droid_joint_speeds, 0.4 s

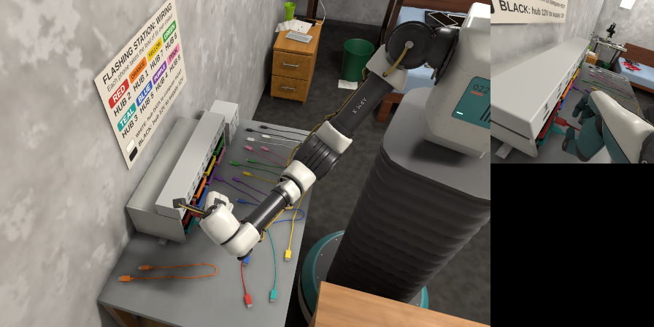R joints 31 18 53 -21 -110 155, 405 -518 884, 8 -38 -92, -96 -28 3, 11, tips 17 28 106, 17 65 108, 7 43 74, -10 40 66, -21 39 59. Torso joints 437. Base. Camera 820 -127 1768, -55 -34 -76, -52 85 0

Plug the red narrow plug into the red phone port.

[-0.01, 0.00, 0.00, -0.02, 0.03, 0.05, 0.89, 0.000, 0.000, 0.000, 0.000, 0.000, 0.000, 0.000, 0.000, 0.000, 0.000, 0.000, 0.000, 0.000, 0.000, 0.000, 0.000, 0.000, 0.000, 0.000]
